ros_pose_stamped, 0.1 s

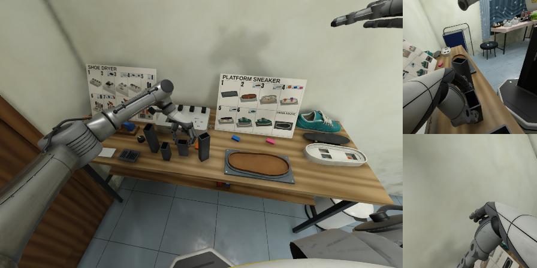R 475 -456 564, 93 22 -30, 24 -97 4, 104, tips 9 -10 133, 25 112 135, 7 113 135, -11 113 131. L 595 -41 92, -35 13 -93, 37 93 0, 40, tips 14 -22 134, 26 -78 136, 7 -78 135, -11 -47 60. Base. Camera 133 -21 631, 67 -15 -73, -23 -97 0
right_pose: {position: {x: 0.4746, y: -0.4561, z: 0.5639}, orientation: {x: -0.799, y: -0.109, z: -0.589, w: 0.055}}
right_gripper: {position: 0.1037}
right_thumb: {thumb_x: 0.0088, thumb_y: -0.0100, thumb_z: 0.1331}
right_index: {index_x: 0.0249, index_y: 0.1122, index_z: 0.1349}
right_middle: {middle_x: 0.0065, middle_y: 0.1127, middle_z: 0.1353}
right_ring: {ring_x: -0.0114, ring_y: 0.1131, ring_z: 0.1313}
left_pose: {position: {x: 0.5948, y: -0.0415, z: 0.0920}, orientation: {x: -0.184, y: -0.964, z: -0.033, w: 0.188}}
left_gripper: {position: 0.0397}
left_thumb: {thumb_x: 0.0139, thumb_y: -0.0221, thumb_z: 0.1339}
left_index: {index_x: 0.0262, index_y: -0.0780, index_z: 0.1355}
left_middle: {middle_x: 0.0073, middle_y: -0.0779, middle_z: 0.1352}
left_ring: {ring_x: -0.0109, ring_y: -0.0468, ring_z: 0.0603}
base: {forward: 0.0000, left: 0.0000, turn_left: 0.000}

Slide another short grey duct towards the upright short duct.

right_pose: {position: {x: 0.4745, y: -0.4564, z: 0.5638}, orientation: {x: -0.798, y: -0.109, z: -0.589, w: 0.056}}
left_pose: {position: {x: 0.5959, y: -0.0408, z: 0.0922}, orientation: {x: -0.234, y: -0.953, z: -0.048, w: 0.187}}
left_gripper: {position: 0.0249}
left_thumb: {thumb_x: 0.0149, thumb_y: -0.0367, thumb_z: 0.1310}
left_index: {index_x: 0.0254, index_y: -0.0707, index_z: 0.1343}
left_middle: {middle_x: 0.0069, middle_y: -0.0703, middle_z: 0.1331}
left_ring: {ring_x: -0.0109, ring_y: -0.0461, ring_z: 0.0604}
base: {forward: 0.0001, left: 0.0002, turn_left: 0.000}
